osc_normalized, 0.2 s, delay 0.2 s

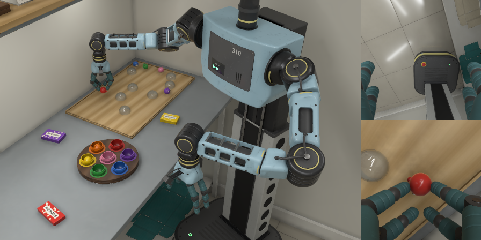R 234 -662 64, 0 0 -100, 89 -46 0, 23, tips 18 -20 131, 19 19 131, -19 11 129, -19 -11 129. L 410 150 135, 0 0 -100, 0 -100 0, 112, tips 19 66 131, 19 -66 131, -19 -66 131, -19 66 131. Base. Camera 986 787 1051, -52 -61 -59, -77 64 2

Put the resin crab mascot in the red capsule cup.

[0.104, 0.247, 0.001, 0.000, 0.000, 0.000, 0.86, 0.000, 0.000, 0.000, 0.000, 0.000, 0.000, 0.000, 0.000, 0.000, 0.000, 0.000, 0.000, 0.000, 0.000, 0.000, 0.000, 0.000, 0.000, -1.00, 0.000, 0.000, 0.000, 0.000, 0.000, 0.000, 0.000, 0.000, 0.000, 0.000, 0.000, 0.000, 0.000, 0.000, 0.000]
